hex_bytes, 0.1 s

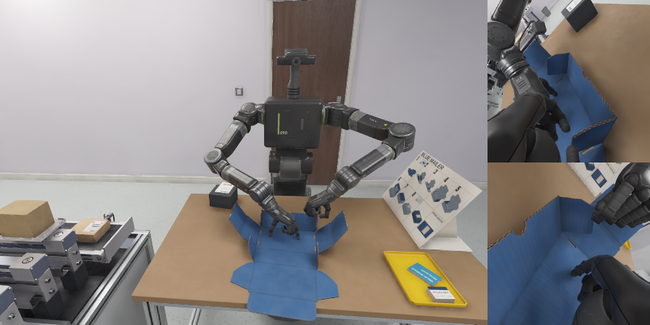R 154 714 930, -2 99 -15, 98 -1 -19, 72, tips 15 -14 122, 15 104 124, 6 44 74, -10 40 66, -22 39 60. L 285 647 953, -2 100 -8, 98 0 -19, 11, tips 18 -26 107, 19 -61 108, 6 -44 66, -10 -42 58, -22 -41 52. Base. Camera 727, -1 37 93, 100 3 0

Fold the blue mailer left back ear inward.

80080080080080080067D8008008008008008008008008008008008008008008007917FE7027FF714801CA07FE7E47FF8008008008008018297F47EE8227F47FB7EB800800800
